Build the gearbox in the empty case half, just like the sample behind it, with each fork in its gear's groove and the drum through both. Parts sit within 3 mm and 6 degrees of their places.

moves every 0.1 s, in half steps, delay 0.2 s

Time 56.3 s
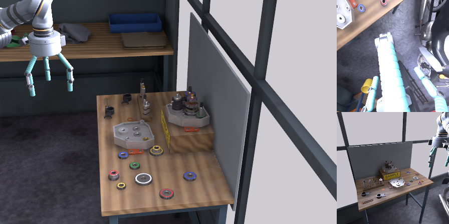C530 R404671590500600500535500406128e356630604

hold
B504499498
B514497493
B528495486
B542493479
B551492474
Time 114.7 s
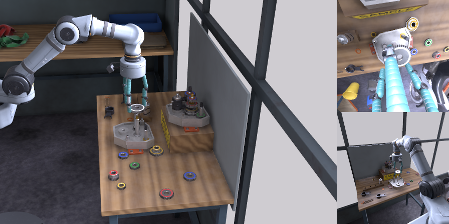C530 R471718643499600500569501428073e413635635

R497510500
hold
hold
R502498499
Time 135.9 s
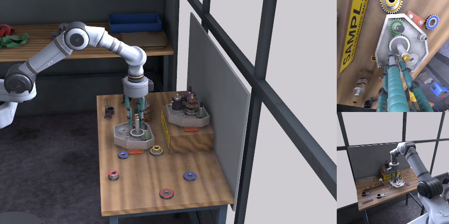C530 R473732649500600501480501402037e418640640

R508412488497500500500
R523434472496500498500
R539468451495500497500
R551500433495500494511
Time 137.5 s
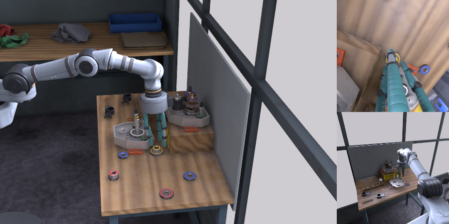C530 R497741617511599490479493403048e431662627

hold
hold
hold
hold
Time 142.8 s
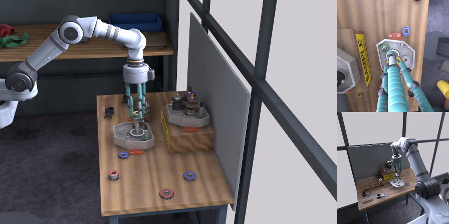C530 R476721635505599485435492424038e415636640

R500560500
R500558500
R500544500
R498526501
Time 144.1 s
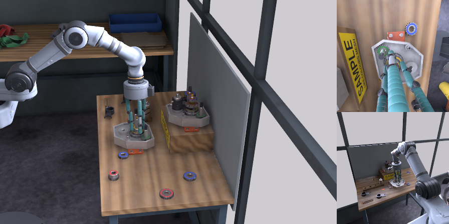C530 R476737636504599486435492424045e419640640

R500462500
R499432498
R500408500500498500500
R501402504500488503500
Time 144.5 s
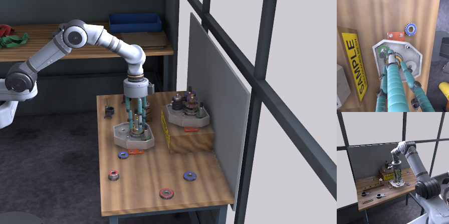C530 R476730636505599486435492424045e417637640

R503416513500474506500
R510444523501454507500
R513478534502432511500
R514504541502418514495
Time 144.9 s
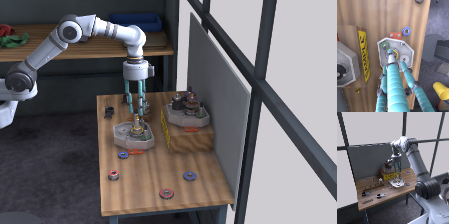C530 R477712638505599487452491413045e415635641

R516518544502414511500
R515522545503412510500
R514522544503412510500
R516522544505410509500
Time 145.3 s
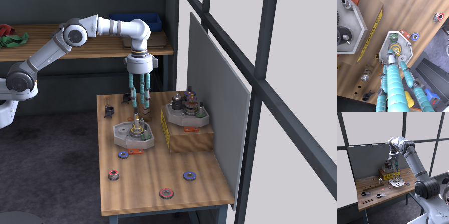C530 R480714647503600492514491401040e420641644

R516524544505410506500
R515524542505412506500
R515526542504412505500
R515542539505418503500
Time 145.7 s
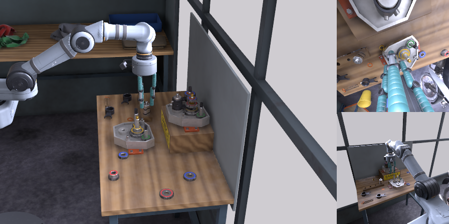C530 R483718656502600496567496426040e425650648

R514564535504430502500
R510580523504450502500
R506588513503472500500
R504578505502490499500
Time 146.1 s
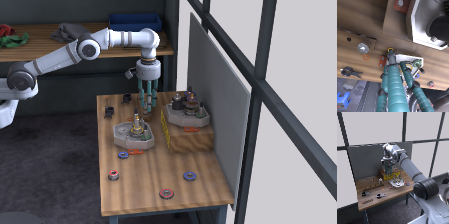C530 R486729664500600499597500474040e428659651

R501554502
R502532499
R502516499
R500508500
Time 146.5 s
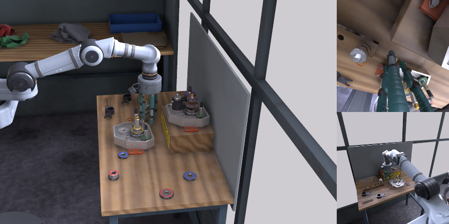C530 R486744665500600500598500482040e429663651

hold
hold
hold
hold
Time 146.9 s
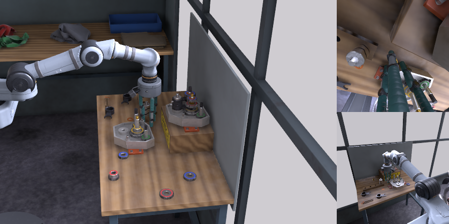C530 R486746665500600500598500481040e429663651

hold
R500510497
R499522496
R499528496
R499526498e502516493
R500518500
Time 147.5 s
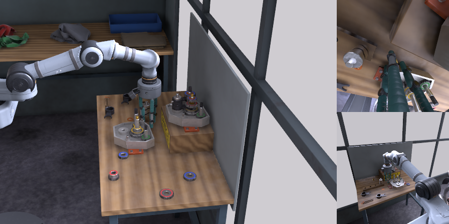C530 R486749664500600500598500481040e430664650

R500512500500500500481
hold
hold
hold
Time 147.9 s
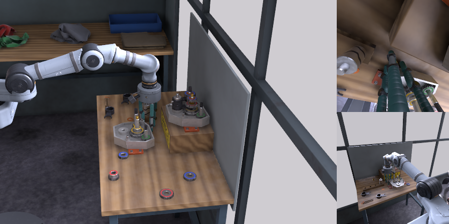C530 R486752664500600500598500481038e430666649

hold
hold
R500496500500500500492
R500474500
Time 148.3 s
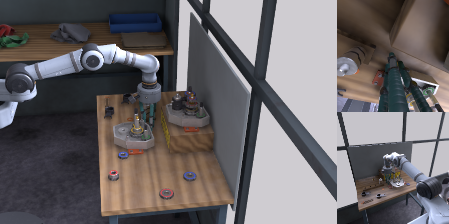C530 R486752664500600500598500481028e430666649

R500448500
R499420498
R497402497500502500500
R495396494498514501500
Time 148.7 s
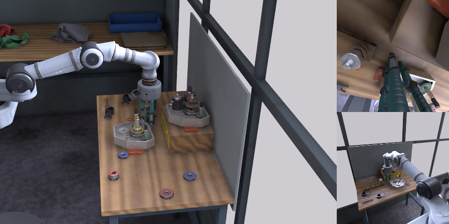C530 R486745664501600500598500481027e429661649

R490400488498528501500
R485422479500548503500
R478446469500566503500
R477466464500576500500
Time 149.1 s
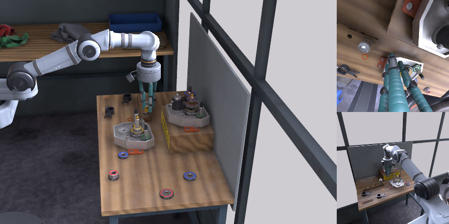C530 R485723662501600500594499467027e426653649

R474478464500580500500
R474480464501580502500
R477482467501576502500
R481486472498566501500
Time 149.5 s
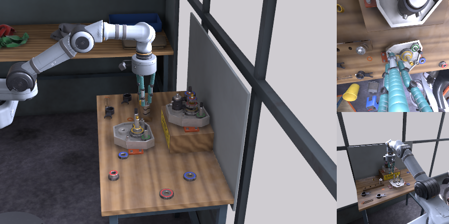C530 R480715655501600500561500421027e421643644

R484492475498554501500
R489508484500534500500
R493522492500518500500e495496488
R499520498
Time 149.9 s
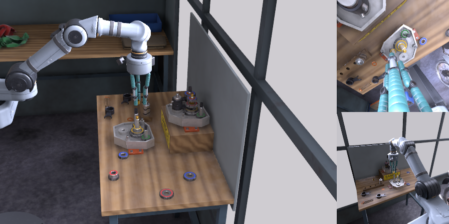C530 R476713649500600500520500402027e417638641

R502512499500502500500
hold
hold
hold
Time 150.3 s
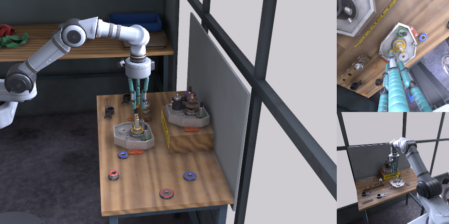C530 R476717648500600500515500401027e417638640

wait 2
R498504501
R498508501
R500516500
R500524500
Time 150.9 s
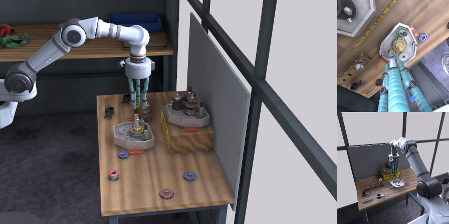C530 R475717648500600500515500401027e417638640

R500528500
R500528500
R500528500
R502530499499500498500
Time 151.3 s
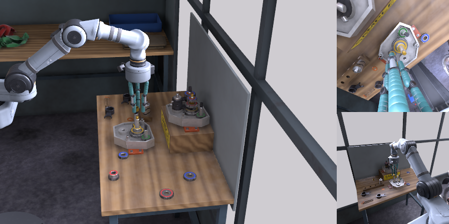C530 R475723648500600500515500401027e418639640

R500542497
R500552500
R500550500
R500538500
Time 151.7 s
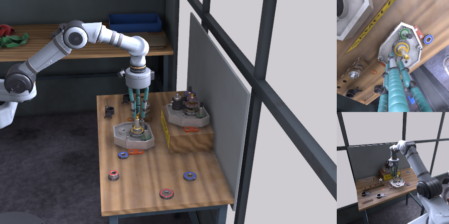C530 R475731648501600500515500401027e419641640

R500524500
R500514500
hold
hold
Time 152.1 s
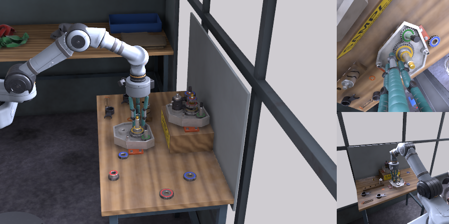C530 R475738648501600500515500401027e421643640

R500502500500500500510
R500502500500500500509
hold
hold
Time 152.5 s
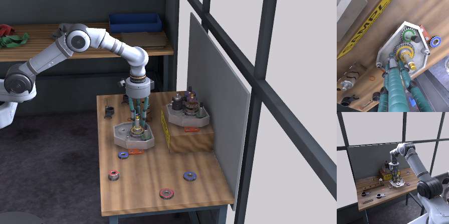C530 R475739648501600500515500401030e421643640

R500496500
R500478500
R500454500
R500426500
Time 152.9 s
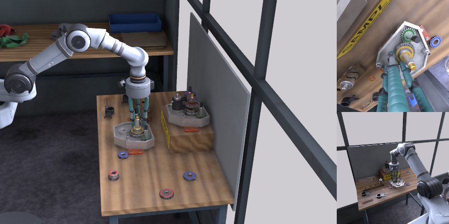C530 R475738648501600500515500401037e420642640

R500406497
R497410490
R495426475
R490462451
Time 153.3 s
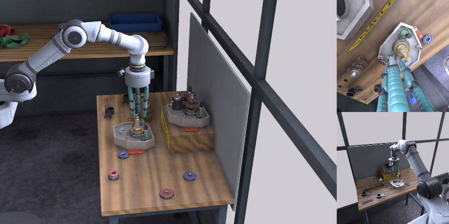C530 R475719647501600500515500401037e416637639

R482498426500500503507
R479524410
R478538406
R476544407
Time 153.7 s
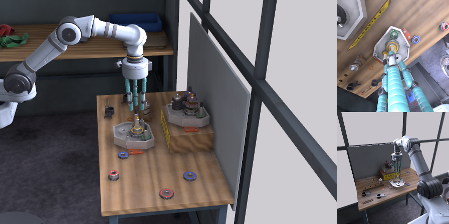C530 R472715636500600500515500401039e413634631

R477542409
R477542409
R476542407
R476542407
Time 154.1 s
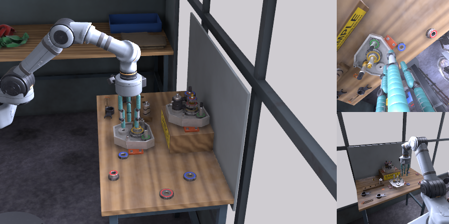C530 R467726613500600500515500401044e411633619

R477542409
R477542409
R479542408
R481538419
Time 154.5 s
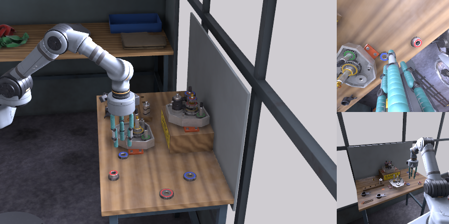C530 R461735593500600500515500401044e410635607

R484532432
R488522452
R492512470
R496506483
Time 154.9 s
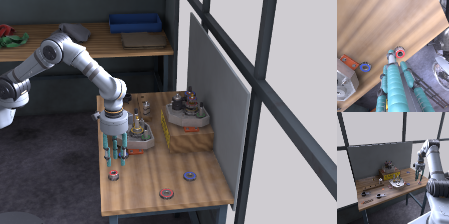C530 R458742579500600500515500401044e410639597

R498504489
hold
hold
hold
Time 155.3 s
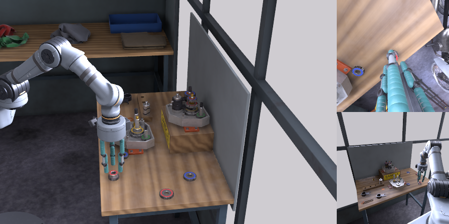C530 R457743575500600500515500401044e410640595

hold
hold
R500510500
R500520500
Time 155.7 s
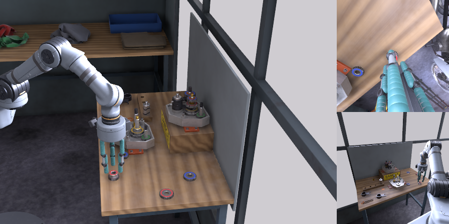C530 R457743575500600500515500401044e410640595

R500524500
R500524500
R500518500
R500510500
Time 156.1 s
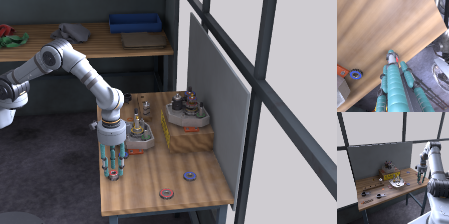C530 R457748575500600500515500401044e411642594

R498504501
hold
R500500500
R500500500500500500478
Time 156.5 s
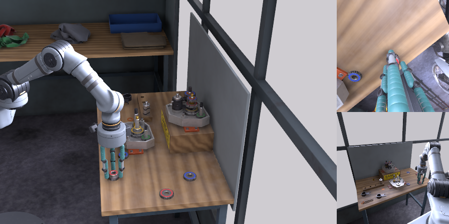C530 R457749575500600500515500401044e412643594

hold
R500500500
hold
hold
hold
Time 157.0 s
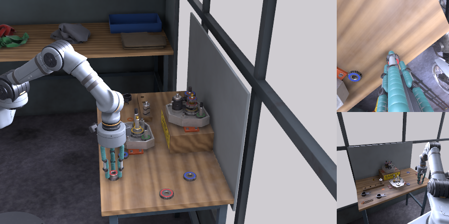C530 R457749575500600500515500401031e412643594

hold
hold
R500496500
R500476503
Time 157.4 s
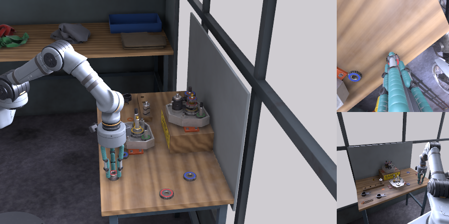C530 R457749575500600500515500401030e412643594

R502454511
R508446540500498500500
R516448571
R520452591500496500500
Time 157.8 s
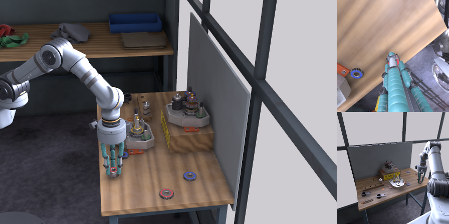C530 R457743577501600500515500401030e410638598

R521454601500494500500
R519454599
R521454601501496502500
R522454600501496502500
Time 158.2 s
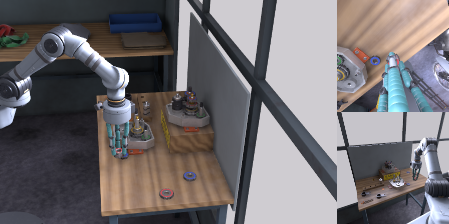C530 R462733597501600500518499402030e409633611

R521456598500496500500
R521456601500494500500
R519454599
R521454598500496500500
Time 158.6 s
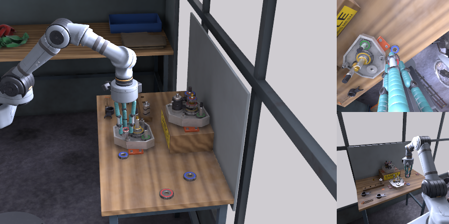C530 R467721622500600500522500402030e410631624

R521456598502496499500
R519464589502496499500
R516474574500496500500
R511496546
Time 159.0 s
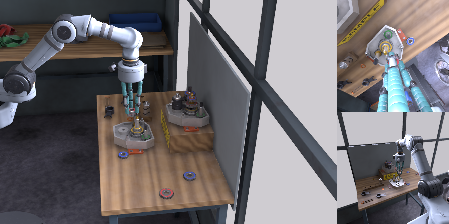C530 R471712642501600500524500403030e412633637

R507514523
R504518507
R500510503
R500504500
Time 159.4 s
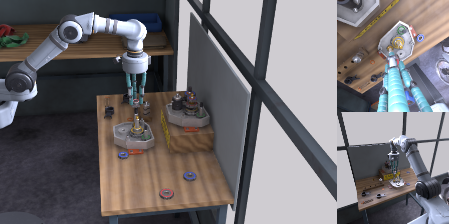C530 R473713649500600500525500403030e415635641

hold
hold
hold
hold
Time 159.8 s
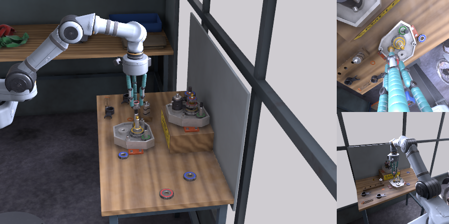C530 R473714649500600500525500403030e415635641

hold
R500502500
R499506498
R497516500
R500524500
R500528500
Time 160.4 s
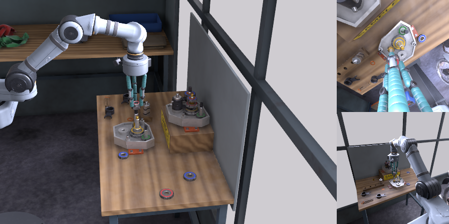C530 R473715649500600500525500403030e415635641

R500530500
R500534500
R500538500e506510492
R500542500
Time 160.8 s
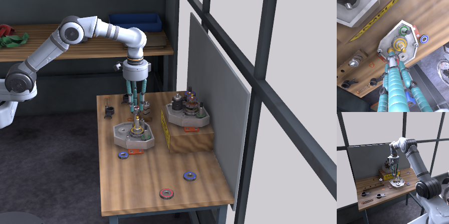C530 R473722649500600500525500403030e416636641

R499542498
R500530500
R498516501
R500506500
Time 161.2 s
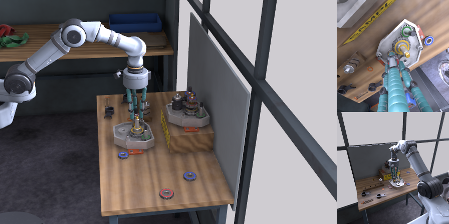C530 R473731649500600500525500403030e417639640

hold
hold
R500502500500500500510
R500502500500500500507
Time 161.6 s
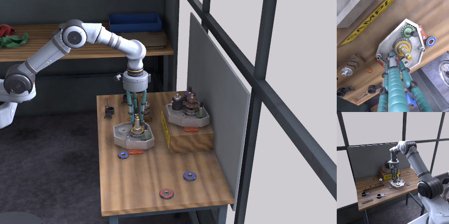C530 R473732649500600500525500403030e418639640

hold
hold
R500486500
R500462500
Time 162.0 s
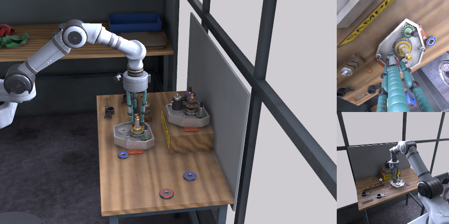C530 R473732649500600500525500403037e418639640

R502434499
R500414497
R506422482500500497500
R515450459498500494500
